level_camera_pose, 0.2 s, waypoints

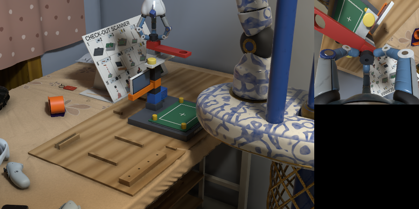R -16 517 1696, 0 100 1, -86 0 51, 36, tips 0 -27 132, 23 13 132, -23 13 132. Base. Camera 829, 0 42 91, 100 1 0
R496629674500600501414500551036t500500500i500500500m500500500 B500500500

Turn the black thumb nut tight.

R496629674501600501400501503036i500499500
